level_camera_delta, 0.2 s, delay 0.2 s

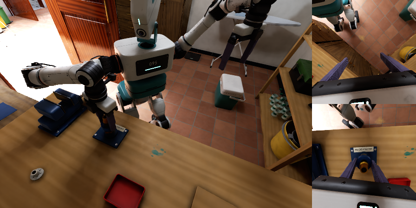R -187 522 363, 0 100 0, 82 0 -57, 55. L 368 340 589, 0 100 0, 88 0 47, 128. Base. Camera 606, 3 73 68, 100 -4 0

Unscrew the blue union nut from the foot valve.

R500499499500495500511 L500500500 B500500500
